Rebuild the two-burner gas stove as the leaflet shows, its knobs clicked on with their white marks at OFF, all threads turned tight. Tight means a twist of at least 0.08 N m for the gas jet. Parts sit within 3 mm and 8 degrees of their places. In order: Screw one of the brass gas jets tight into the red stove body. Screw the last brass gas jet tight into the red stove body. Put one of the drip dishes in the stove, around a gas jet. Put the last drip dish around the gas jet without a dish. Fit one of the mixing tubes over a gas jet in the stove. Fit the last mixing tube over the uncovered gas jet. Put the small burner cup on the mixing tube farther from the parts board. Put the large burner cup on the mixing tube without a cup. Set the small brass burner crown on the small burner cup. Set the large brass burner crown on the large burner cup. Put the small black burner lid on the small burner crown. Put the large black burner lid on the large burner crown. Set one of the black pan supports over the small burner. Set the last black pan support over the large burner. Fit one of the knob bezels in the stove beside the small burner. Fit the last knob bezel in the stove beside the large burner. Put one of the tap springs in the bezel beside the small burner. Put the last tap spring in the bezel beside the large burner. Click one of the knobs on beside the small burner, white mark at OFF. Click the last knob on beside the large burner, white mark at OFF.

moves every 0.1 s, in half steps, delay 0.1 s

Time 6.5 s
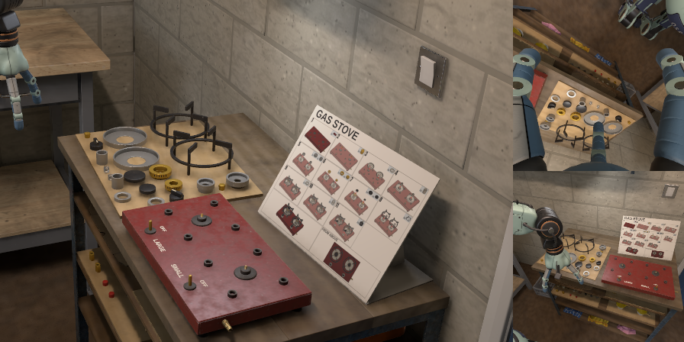C527 R378673647500600499452501588142t500418647i571541647m429541647e299585674

hold
B501498500
B505494499
B509489498
B513483497
B518478496
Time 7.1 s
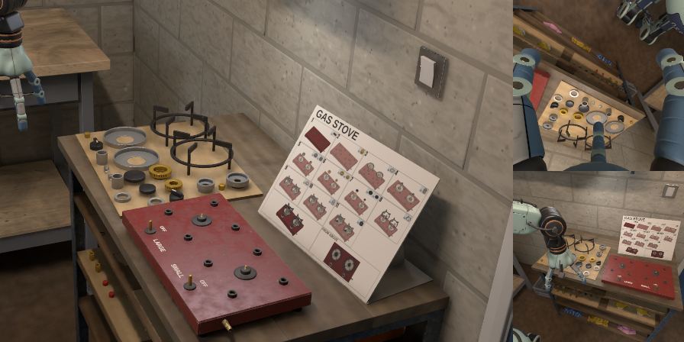C527 R383673644500600499453501588142t500418647i571541647m429541647e305585671

B521474496
B524470496
B526468495
B527466494
B528465494
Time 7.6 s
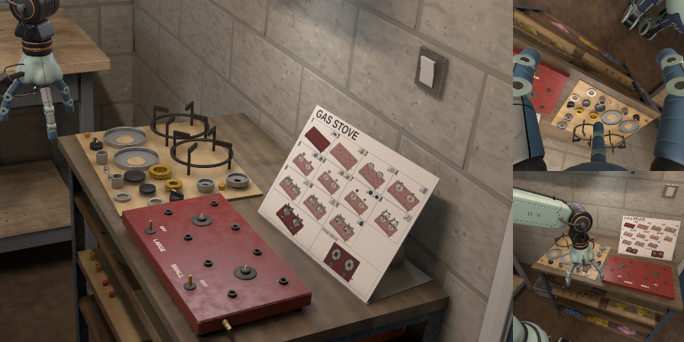C527 R403673634500600499454501589142t500418647i571541647m429541647e325585663

B527465494
B527466494
B526468495
B524470495
B521473496
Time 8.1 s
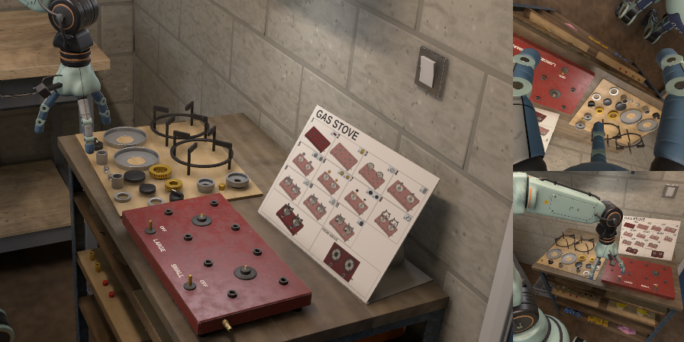C527 R424674623500600499456501590142t500418647i571541647m429541647e346585653

B517478497
B514483497
B510489498
B505494499
hold
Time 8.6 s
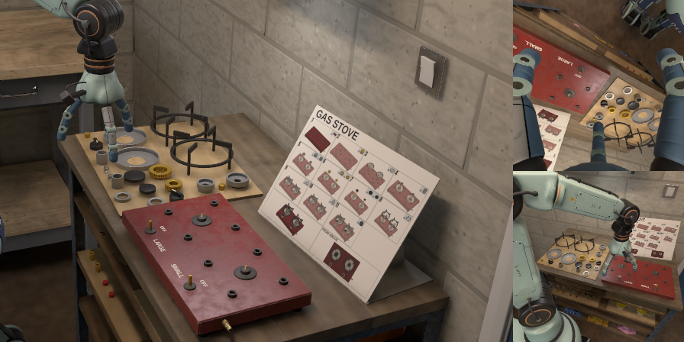C527 R433674618500600499457501590142t500418647i571541647m429541647e356585649

hold
hold
hold
hold
hold
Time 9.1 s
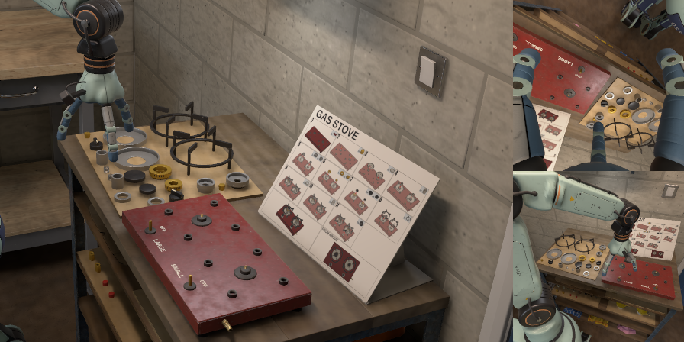C527 R433673618500600499457501590142t500418647i571541647m429541647e356585649

hold
R496496520t500505500i495497500m505497500
R490492543t500512500i490494500m510494500
R481490570t500511500i490494500m510494500
R475494590t500509499i491495499m509495499
R475496599t500506500i491495500m509495500
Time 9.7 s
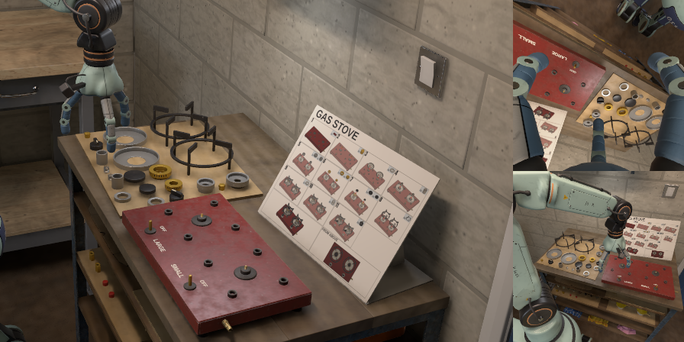C527 R430672629500600499457501590123t500430647i560535647m440535647e348585650

R476498598501498502500t500505500i490495500m510495500
R478498599503496500500t500506500i490494500m510494500
R476500600503494500500t500507500i490494500m510494500
R475500599503494500500t500508500i490494500m510494500
R475500599503494500500t500508500i490494500m510494500
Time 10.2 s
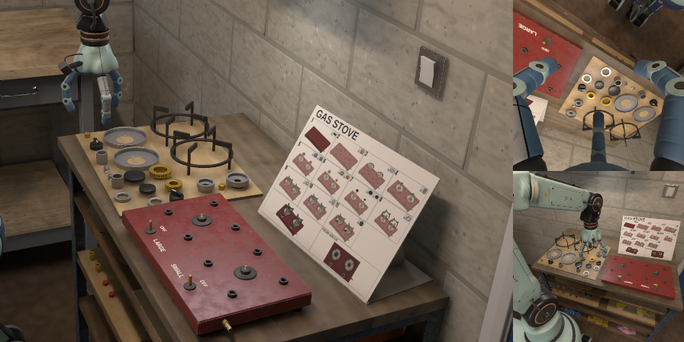C527 R424672656501600498454502589094t500440647i545526647m455526647e340585645

R475500599501492502500t500508500i490494500m510494500
R475500599501490502500t500509500i490494500m510494500
R476500600504490502500t500509500i489494500m511494500
R476500598504492502500t500511500i489494500m511494500
R476500598503492500500t500512500i489494500m511494500
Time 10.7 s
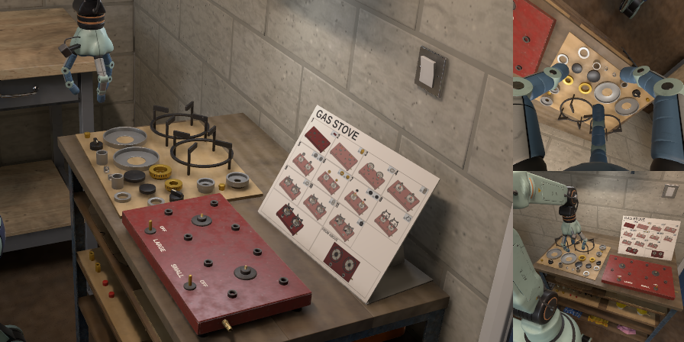C527 R417671683501600499447502585061t500454647i530517647m470517647e346585641

R474500602503490500500t500512500i495497500m505497500
R476502600501490502500t500512500i495497500m505497500
R476502600501490502500t500513500i496498500m504498500
R476500600504490502500t500503499i494496498m506496498
R476500600504490502500t500511495i484490492m516490492
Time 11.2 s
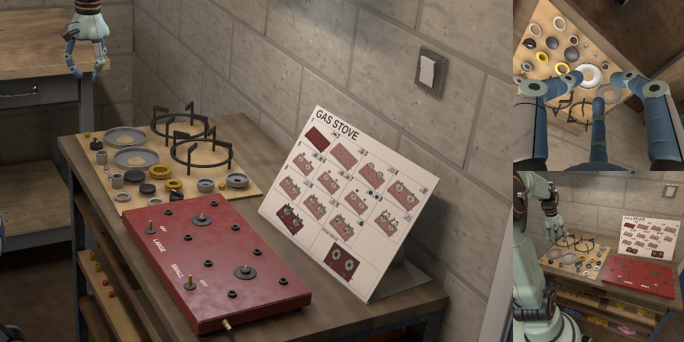C527 R410671711501600499440502580033t500474647i520512647m480512647e357586649

R476504598501490502500t500504499i496498498m504498498
R476508598501492502500t500510497i491495496m509495496
R478514593503492500500t500498503i508505504m492505504
R478524588503490500500i508505504m492505504
R480536578501490502500
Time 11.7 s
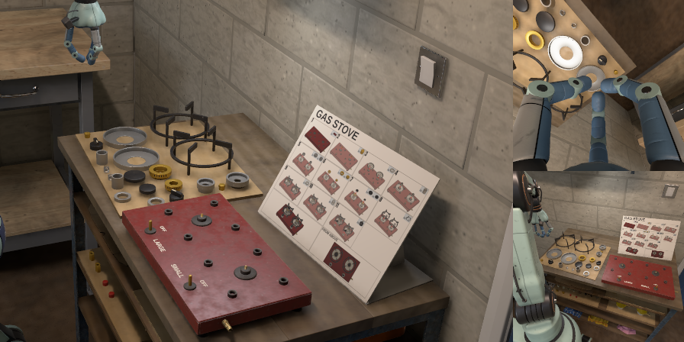C527 R404674737501600499433501574018t500480645i513508644m487508644e365589665

R482550574501490502500
R484564570503490500500
R484576561503490500500
R488586550503492500500
R490592540502492499500
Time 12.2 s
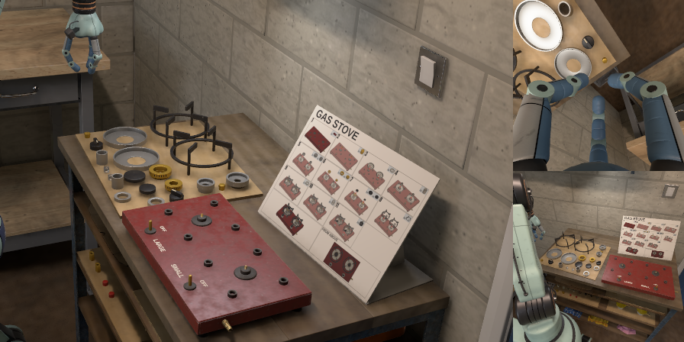C527 R399690756500600499426501568029t500477647i519511647m481511647e370597682

R492598531502492499500
R494600524501494502500
R498600515501496502500
R499598511502496499500
R500590506
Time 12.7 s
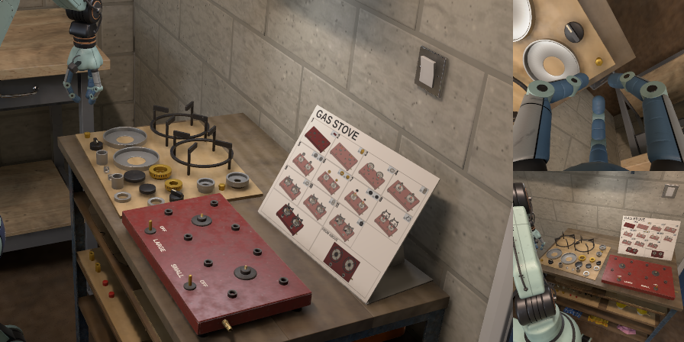C527 R397717763500600499423500563029t500477647i519511647m481511647e374607696

R500580503502498499500
R500558500
R500538500
R500518500
R500504500
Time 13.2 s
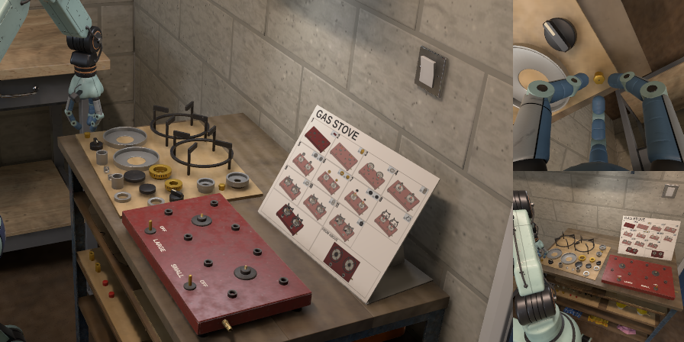C527 R397734764500600500422500562029t500477647i519511647m481511647e377613702

hold
hold
R501510502500494500500
R500520503500490500500
R500524503
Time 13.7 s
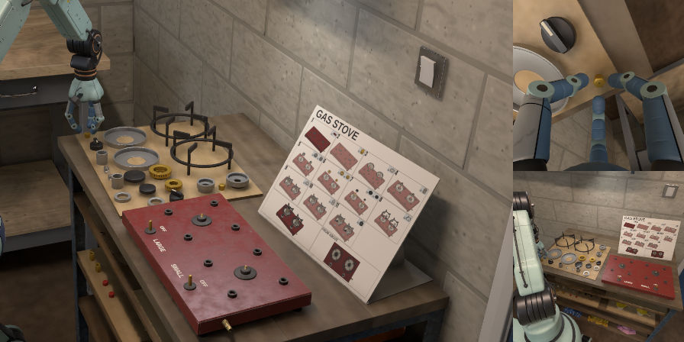C527 R397736764500600500419500559029t500477647i519511647m481511647e377615703

R500520500
R502512499
hold
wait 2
Rt500506500i495497500m505497500
hold
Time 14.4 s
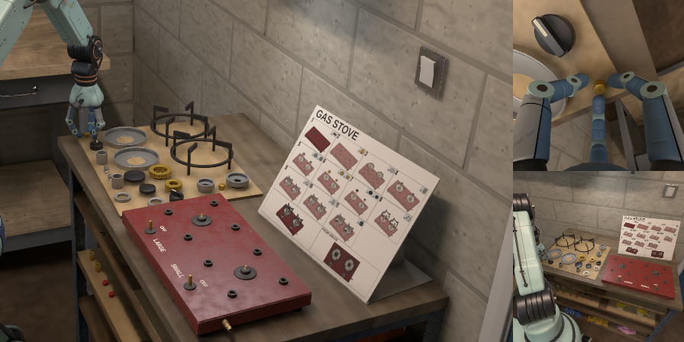C527 R398739764501600500419500559029t500477647i519511647m481511647e378616705

Rt500506500i495497500m505497500
Rt500506500i495497500m505497500
Rt500506500i495497500m505497500
Rt500506500i495497500m505497500
Rt500503498i496497497m504498497
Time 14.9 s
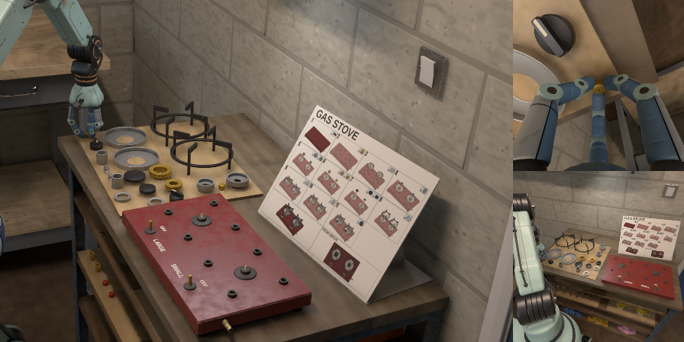C527 R398739764501600500419500559013t500487648i513508648m487507648e378616705

Rt500507496i491494494m509495494
Rt500511494i486492491m514492491
Rt500511494i485492492m514492492
hold
Ri486492492
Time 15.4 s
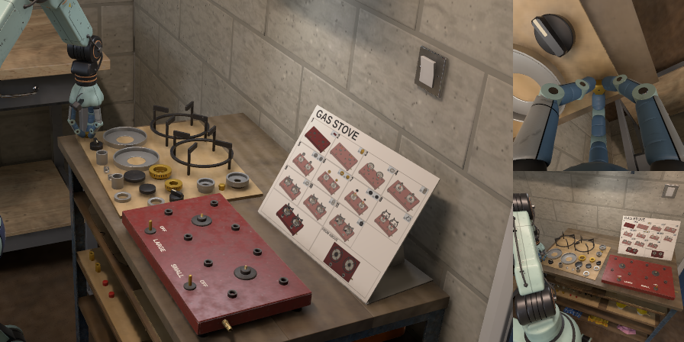C527 R398739764501600500419500559010t500488647i512507647m488507646e378616705

hold
hold
R500478500
R502456496
R511438480
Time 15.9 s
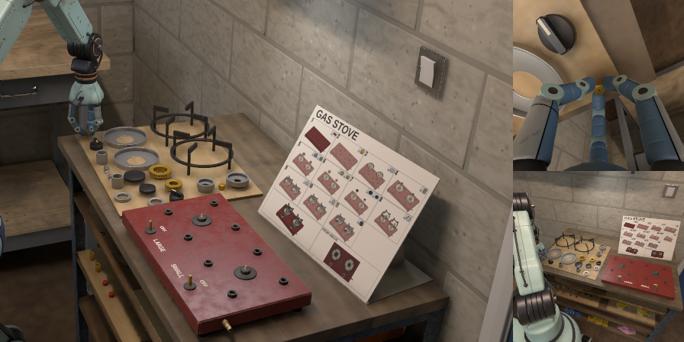C527 R398734764501600500419500559010t500488646i512507647m488507646e377613702

R526434459
R540442439
R551456424
R555472417
R559482412498502501500
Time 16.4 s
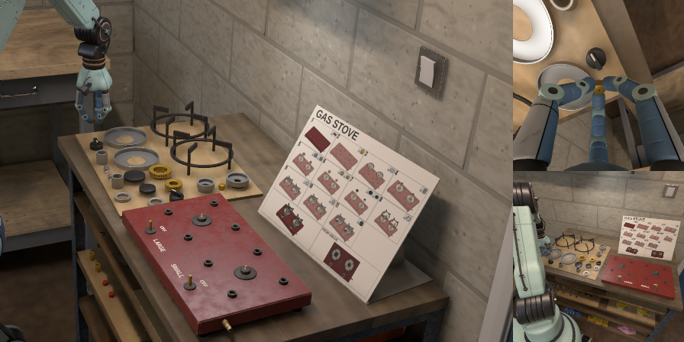C527 R409720746500600501419500559010t500488646i512507647m488507646e378602686

R560490411
R560494411499502498500
R559498409499502498500
R559500409
R560500411499502498500
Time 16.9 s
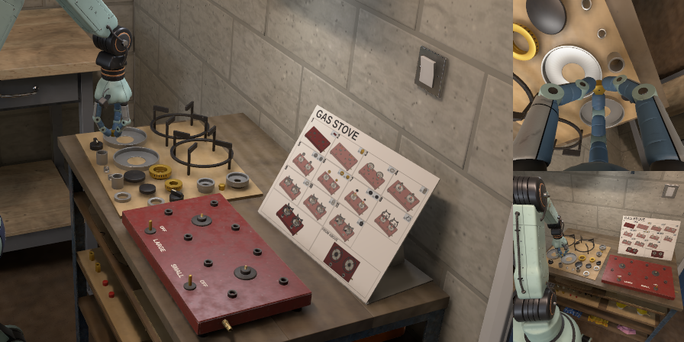C527 R425719721500600501420500560010t500488646i512507647m488507646e382598674

R560500408499504498500
R560500411
R560500411497502500500
R560500411497504500500
R560500411
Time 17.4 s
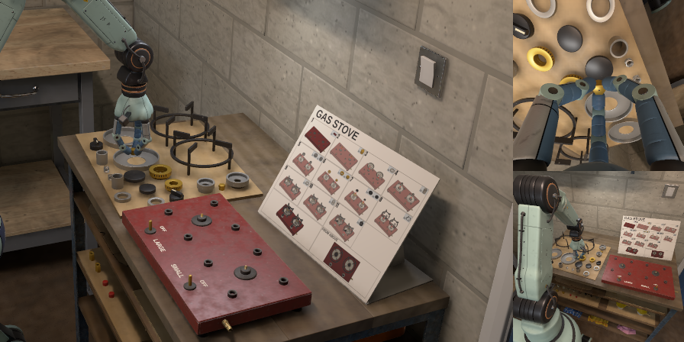C527 R442719696500600500422500563010t500488646i512507647m488507646e386597665

R560500408499502498500
R559500409499502498500
R560500411499502498500
R562500409499502498500
R563500408499504498500
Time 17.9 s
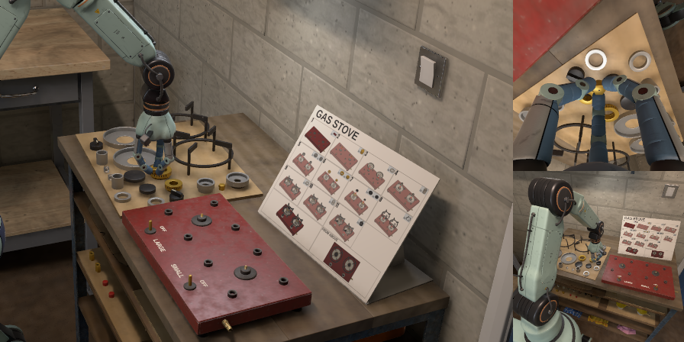C527 R458719670500600500423500564010t500488646i512507647m488507646e394599657

R560502408
R560500411499502498500
R560500411497502500500
R560500411497502500500
R560500411499504498500
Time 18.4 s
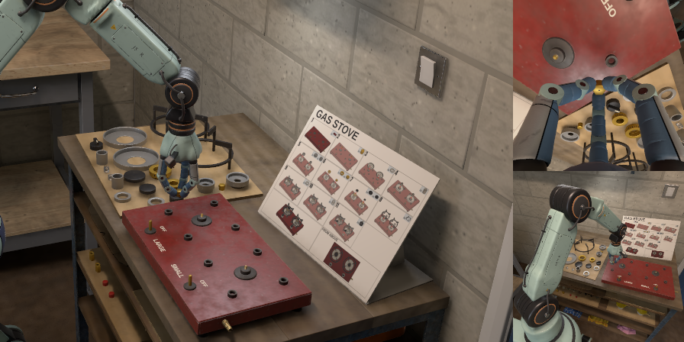C527 R475719645500600500425500566010t500488646i512507647m488507646e404606648

R560500408
R560502408499502498500
R562502409499502498500
R559500412
R559500409499502498500
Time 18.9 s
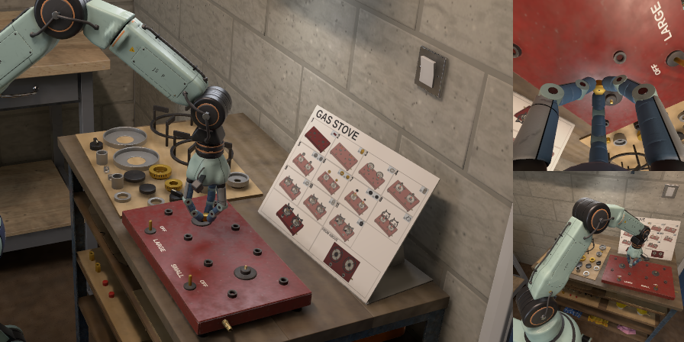C527 R491719620500600500426500568010t500488646i512507647m488507646e415617636

R560502408
R562504409500502500500
R559504412
R552506423i485492491
R541508438
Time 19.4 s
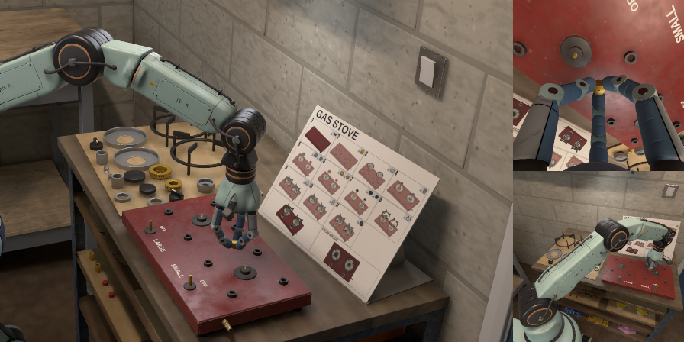C527 R507719596499600500427499569010t500488646i512507647m488507646e427637622

R526512459
R513516481
R506510495
hold
R500500500
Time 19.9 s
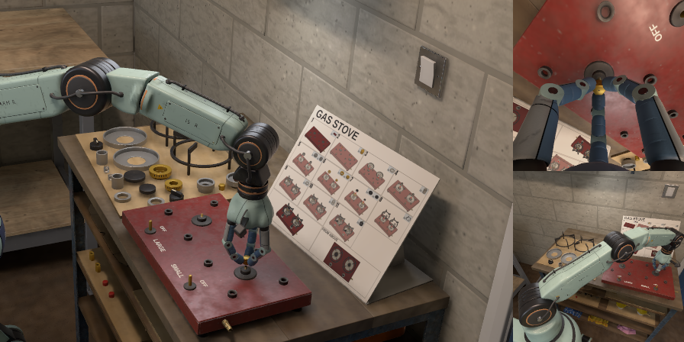C527 R510722590500600500427500569010t500488646i511507647m488507646e430646618

hold
hold
R500506500
R500512500499500498500
R500514500
R500510500
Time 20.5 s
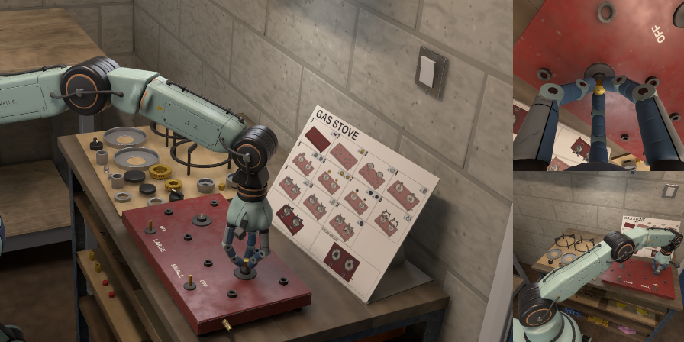C527 R510724590500600499427501569010t500488646i511507647m488507646e430645618

R500506500
hold
hold
R500502500500512500500
R500502500500528500500
R500502500500548500500
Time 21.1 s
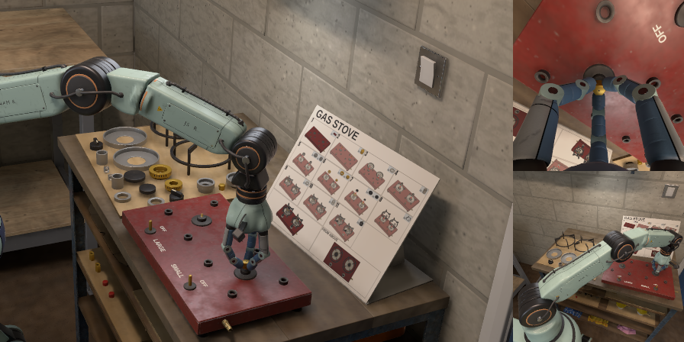C527 R510725590500600499432501573010t500488646i511507646m488507646e430645618

R502502499500566500500
R502502499500586500500
R500502500500600500500
R500502500500604500500
R503502500500606500500
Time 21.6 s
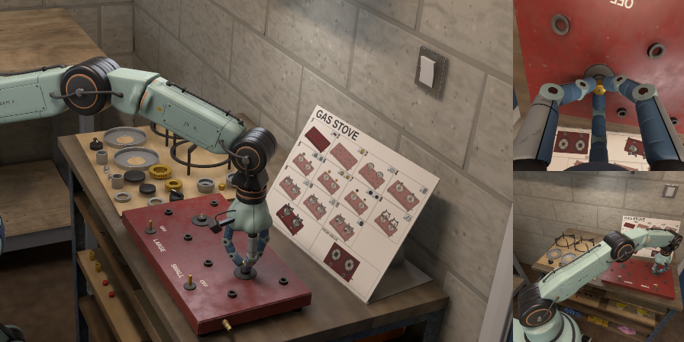C527 R510725590500600499500501600010t500488646i512507646m488507646e430645619

R503502500500608500500
R502502499502608499500
R502502499502608499500
R502502499500606500500
R503502500500606500500
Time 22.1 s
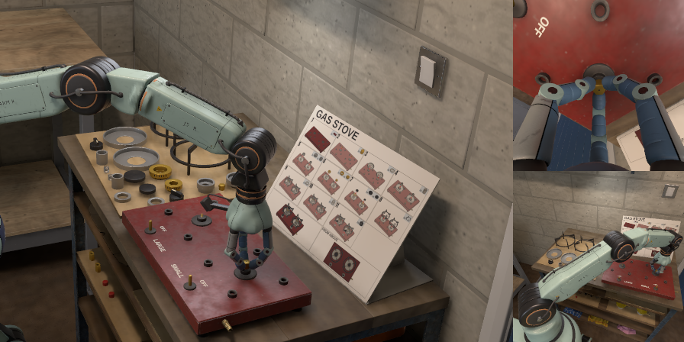C527 R510725590500600499586500552010t500488646i512506647m489507646e430646618

R503502500500608500500
R502502499500608500500
R502502499500606500500i484494491
R502500499500606500500
R502500499500608500500
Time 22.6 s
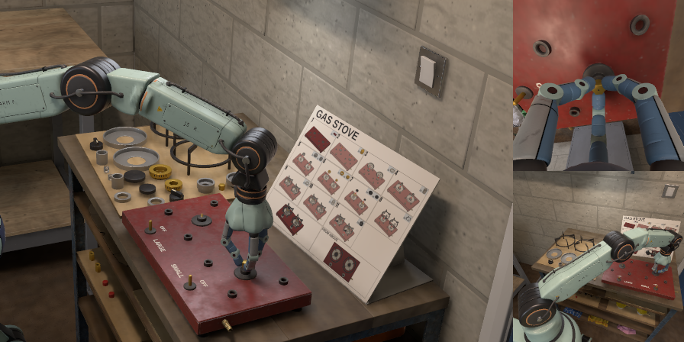C527 R510725590500600499589500454010t500487646i512506646m489507646e430646618

R502502499500606500500
R502502499499606498500
R502500499499608498500
R502500499500606500500
R503500497502606499500
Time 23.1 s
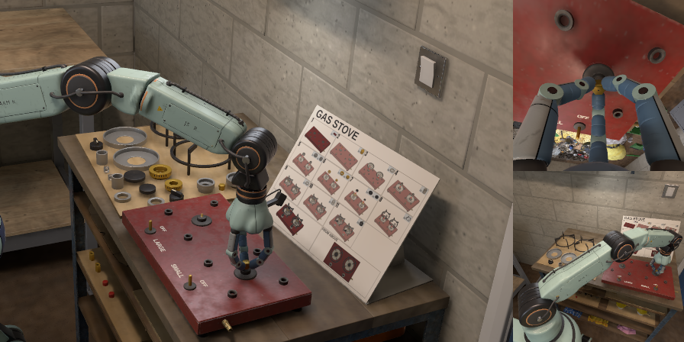C527 R510725590500600499507499400010t500487646i511506646m488507646e430646618

R502500499500606500500
R500500497500604500500i486494492
R500502497500606500500
R502500499500608500500
R502500499500606500500
